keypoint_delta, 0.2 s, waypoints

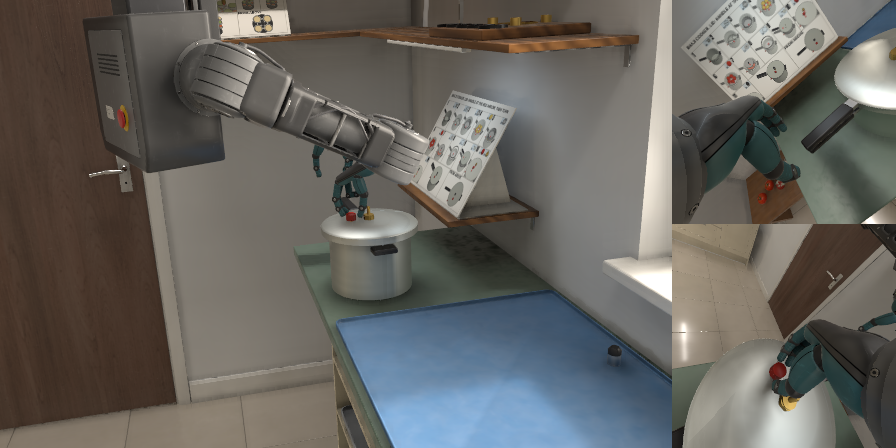R 13 481 1591, 1 100 0, -84 1 54, 31, tips 15 24 124, 24 69 125, 6 70 125, -10 41 64. L -36 442 1866, 1 100 1, -100 1 -4, 60, tips 15 -9 124, 21 -84 125, 4 -84 125, -12 -85 122. Base. Camera 687, -2 31 95, 100 6 0

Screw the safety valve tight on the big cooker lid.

R500500500512500521488500479t500500500i500500500m500499500r500500502 L500500500505500500496500500t500500500i500499500m500500500r500500499 B500500500
